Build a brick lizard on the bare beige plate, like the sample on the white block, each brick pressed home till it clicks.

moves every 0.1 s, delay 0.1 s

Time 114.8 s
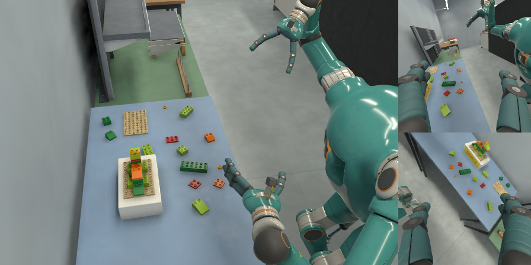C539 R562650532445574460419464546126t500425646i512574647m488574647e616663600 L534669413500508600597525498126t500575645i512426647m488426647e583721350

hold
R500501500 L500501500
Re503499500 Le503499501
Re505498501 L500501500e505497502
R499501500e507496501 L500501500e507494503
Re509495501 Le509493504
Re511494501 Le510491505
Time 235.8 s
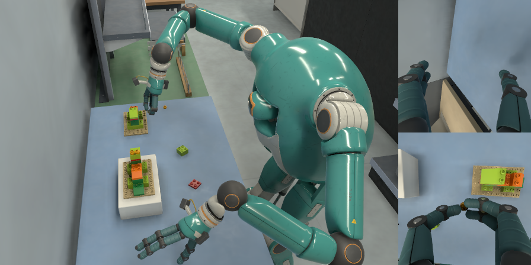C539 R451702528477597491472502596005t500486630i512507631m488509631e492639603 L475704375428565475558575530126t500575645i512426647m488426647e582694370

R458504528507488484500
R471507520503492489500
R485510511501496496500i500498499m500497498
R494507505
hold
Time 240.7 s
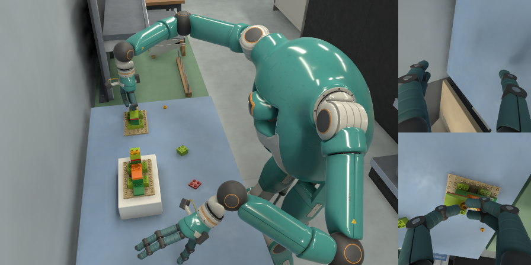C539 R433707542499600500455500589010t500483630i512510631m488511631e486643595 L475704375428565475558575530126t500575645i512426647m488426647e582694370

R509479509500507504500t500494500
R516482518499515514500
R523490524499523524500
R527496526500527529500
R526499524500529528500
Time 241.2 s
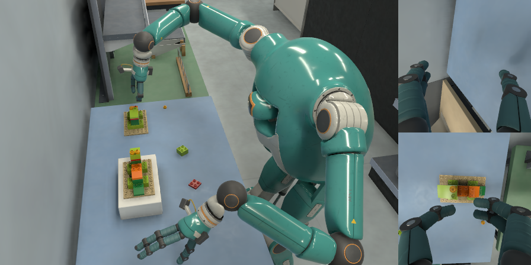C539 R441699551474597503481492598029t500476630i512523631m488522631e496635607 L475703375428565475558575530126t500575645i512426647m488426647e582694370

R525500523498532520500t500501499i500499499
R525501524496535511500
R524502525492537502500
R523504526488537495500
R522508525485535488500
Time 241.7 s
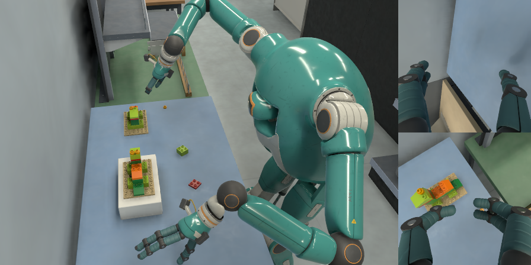C539 R454699564460589520543499590028t500477629i512522630m488522631e510627615 L475704375428565475558575530126t500575645i512426647m488426647e582694370

R519514522483533484500
R515523519482532483500
R511530515482530483500
R506537509486525487500
R503541504491518492500
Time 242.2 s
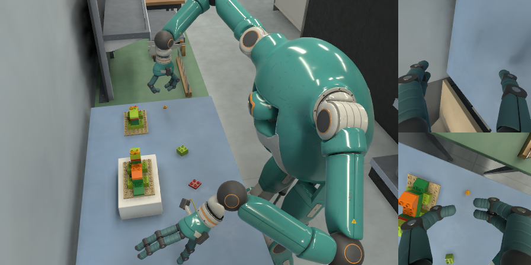C539 R463710574495600505587502549028t500477629i512522630m488522631e517622618 L475703375428565475558575530126t500575645i512426647m488426647e582694370

R501535502496510496500
R500523501
R500512500
hold
hold
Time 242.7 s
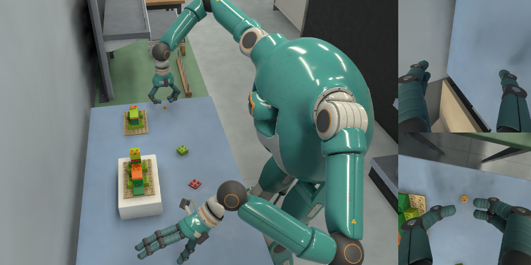C539 R464723575501600499593500537028t500477629i512522630m488522631e513628617 L475703375429565475558575530126t500575645i512426647m488426647e582694370

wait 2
R499507501t500504500i500495500m500495499
R499515502501500501500
R499517502t500504500i500495500m500495500
R500512501t500503500i500495500m500495500
R501507501i500495500m500495500
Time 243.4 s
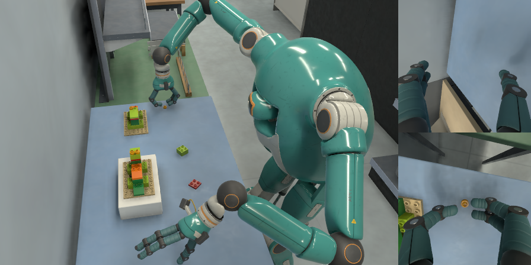C539 R464728575500600500593500538020t500480629i512518630m488518630e512631617 L475704375429565475558575530126t500575645i512426647m488426647e582694370

R500503500t500503500i500495500m500495500
Rt500503500i500495500m500495500
Rt500504500i500495500m500495500
Rt500504500i500495500m500495500
R500500500t500504500i500495500m500495500
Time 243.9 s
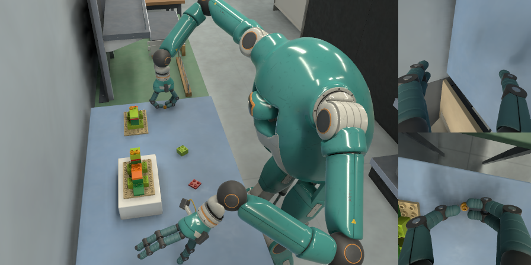C539 R464730575500600500593500538009t500485629i512511630m488511630e511632617 L475704375429565475558575530126t500575645i512426647m488426647e582694370

Rt500504500i500495500m500495500
Rt500500499i500499499m500499499
Rt500502498i500499498m500499498
hold
Rt500504499i500497499m500497499
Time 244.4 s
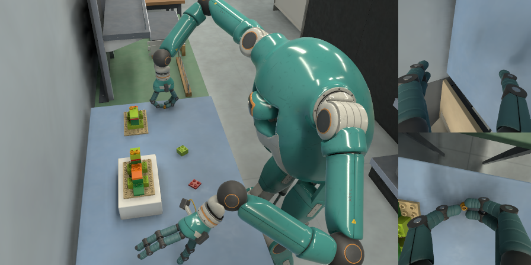C539 R464730575499600500593500538006t500486630i512508631m488509631e511632617 L475704375429565475558575530126t500575645i512426647m488426647e582694370

hold
R500498500
R500486500
R500471500500501500500
R500456498502505502500
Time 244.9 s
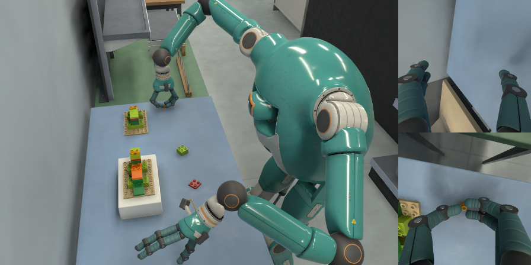C539 R464728575499600500593500538005t500486631i512508631m488509631e512631617 L475704375429565475558575530126t500575645i512426647m488426647e582695370

R498449495504511505500
R494454489508520512500
R490466484510527520500
R486478479506529526500
R484486477500530528500
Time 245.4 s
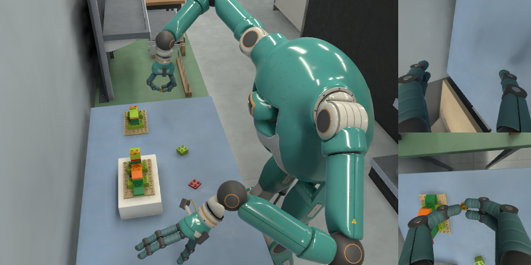C539 R461705571484598513598515512005t500486631i512508631m488509631e515623617 L475703375428565475558575530126t500575645i512426647m488426647e582694370

R482492475491531525500e483514494
R480497473484531520500e482513493
R479499473478531510500
R479500474475530499500
R479499476477528487500
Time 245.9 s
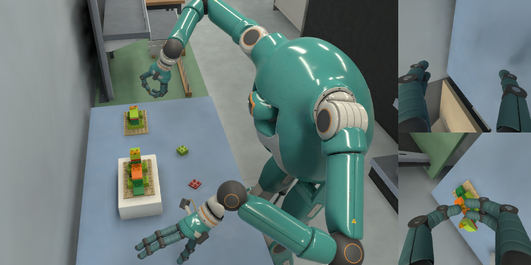C539 R450701558457589515577545454005t500486631i512508631m488509631e506630614 L475704375429565475558575530126t500575645i512426647m488426647e582694370

R479501476482526477500
R479502475488524473500
R480504475494521474500
R486506481498514483500
R492509489501508493500
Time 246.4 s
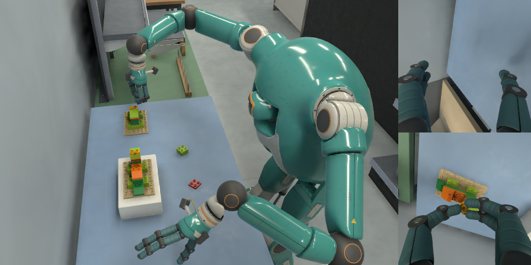C539 R440702544497600501552503414005t500486631i512508631m488508631e490641600 L475704375429565475558575530126t500575645i512426647m488426647e582694370

R497507497501504499500
hold
R499500500
R499500500500500500500
hold
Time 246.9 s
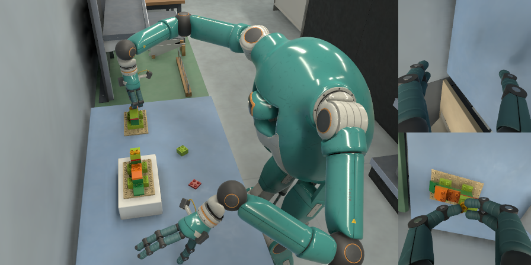C539 R438704542503600502545500411005t500486631i512508631m488508631e486644596 L475703375428565475558575530126t500575645i512426647m488426647e582694370

hold
hold
R500502501504500501500
R500503503508500501500
R500503502507500501500
R500503501
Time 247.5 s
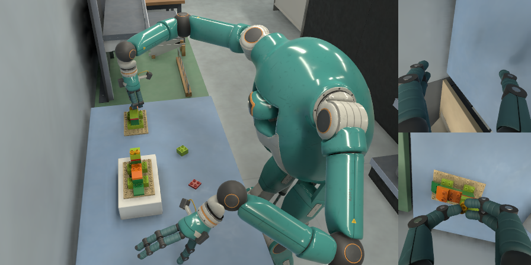C539 R437705542503600507545505411005t500486631i512508631m488508631e485645594 L475704375429565475558575530126t500575645i512426647m488426647e582694370

R500504500
R499505500
R499504499
R499503499
hold
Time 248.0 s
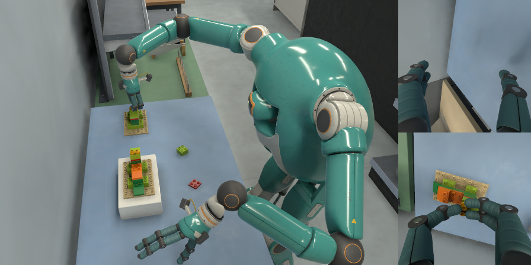C539 R437707543502599510545508411005t500486631i512508631m488508631e484646593 L475703375428565475558575530126t500575645i512426647m488426647e582694370

hold
hold
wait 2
R500503500t500504498i500497499m500497499
R500505500
R500507500
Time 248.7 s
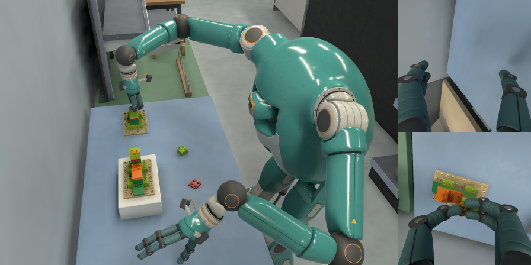C539 R437708542502600510545508411003t500488630i512507631m488508631e484646593 L475704375428565475558575530126t500575645i512426647m488426647e582694370

R499507500
R500500500
hold
hold
hold
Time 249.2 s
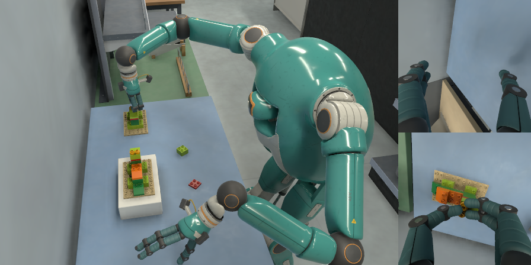C539 R437708542502600510545508411003t500488629i512507631m488508631e484646593 L475704375429565475559575530126t500575645i512426647m488426647e582694370

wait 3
R500499500t500497504i500505504m500505504
Rt500480513i500523512m500522512
R500498500t500469515i500532513m500532513
R500497501500500499500t500466513i500528509m500527509
R500491500t500481505i500520505m500520505
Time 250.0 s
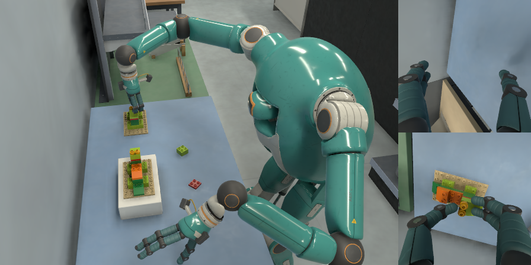C539 R437707542502599510545508411036t500472641i512525642m488525642e484646593 L475703375428565475558575530126t500575645i512426647m488426647e582694370

R503483496499499502500i500511502
R507479492497498506500
R512483486493496517500i500502500
R517490482489494527500
R521495479487492532500
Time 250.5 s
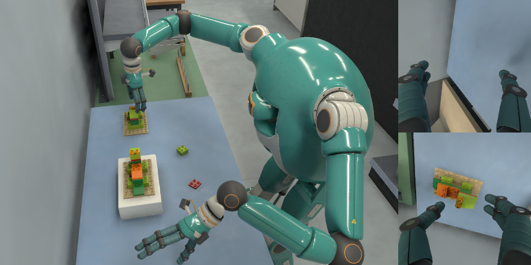C539 R439700539490599505547509412074t500453646i512545647m488545647e487642597 L475704375428565475558575530126t500575645i512426647m488426647e582694370

R522498476486490531500
R525500469488486519500
R528500463492483506500
R528500460497482493500e487506489
R528501460500483486500
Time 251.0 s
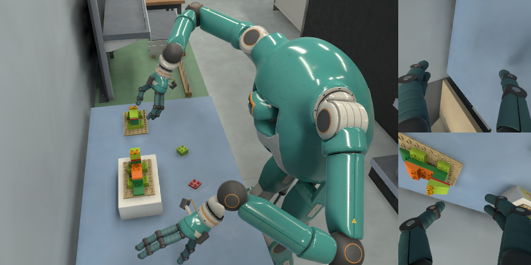C539 R451698523454586477561512421074t500454646i512545647m488545647e497640608 L475703375428565475558575530126t500575645i512426647m488426647e582694370

R527504462501485489500
R526509466500488495500
R518512478499493499500
R508513490499497501500
R503509497
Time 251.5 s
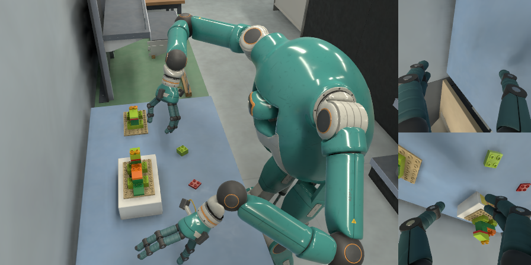C539 R465701505473591469578502438074t500454646i512545647m488545647e487647597 L475704375429565475558575530126t500575645i512426647m488426647e582694370

hold
hold
hold
hold
hold
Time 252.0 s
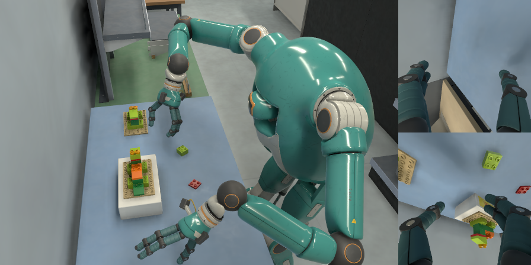C539 R466703504472591468579502439074t500454646i512545647m488545647e487649597 L475703375428565475558575530126t500575645i512426647m488426647e582694370

hold
hold
hold
hold
hold
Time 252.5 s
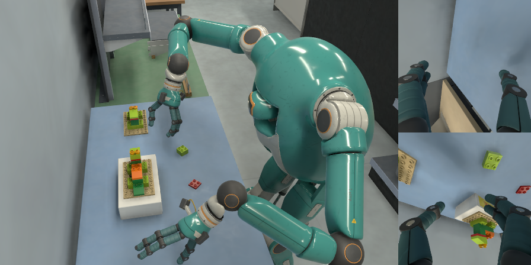C539 R466703504472591468579502439074t500454646i512545647m488545647e487649597 L475704375429565475558575530126t500575645i512426647m488426647e582694370

done
